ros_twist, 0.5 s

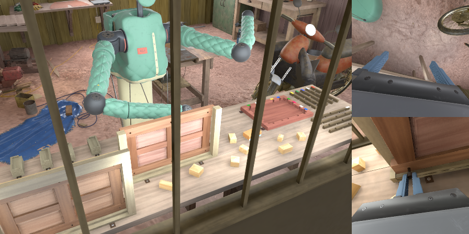R 850 -43 36, 85 -7 -52, -8 -100 0, 12. L 247 768 282, 0 0 -100, 0 100 0, 110. Base. Camera 1906 -812 1038, -73 43 -54, 51 86 0

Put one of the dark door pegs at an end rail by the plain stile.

right_twist: {linear: {x: 0.014, y: -0.001, z: 0.001}, angular: {x: 0.00, y: 0.00, z: 0.00}}
right_gripper: {position: 0.000}
left_twist: {linear: {x: 0.000, y: 0.000, z: 0.000}, angular: {x: 0.00, y: 0.00, z: 0.00}}
left_gripper: {position: 0.110}
cmd_vel: {linear: {x: 0.000, y: 0.000}, angular: {z: 0.000}}
